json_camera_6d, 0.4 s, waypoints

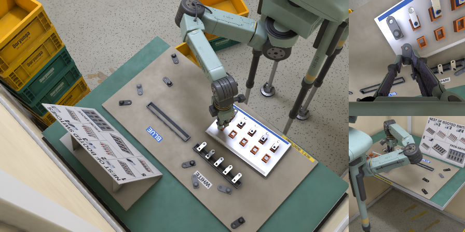R 179 19 1407, 7 43 90, 38 82 -43, 22. Base. Camera 1376, -8 -43 -90
{"arm": {"position": [0.179, 0.019, 1.407], "rotation": [0.922, -0.373, 0.105, 0.381, 0.820, -0.428], "gripper": 0.022}, "base": [0.000, 0.000, 0.000]}

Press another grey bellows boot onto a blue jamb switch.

{"arm": {"position": [0.228, 0.010, 1.407], "rotation": [0.774, -0.594, 0.218, 0.628, 0.678, -0.382], "gripper": 0.012}, "base": [0.000, 0.000, 0.000]}
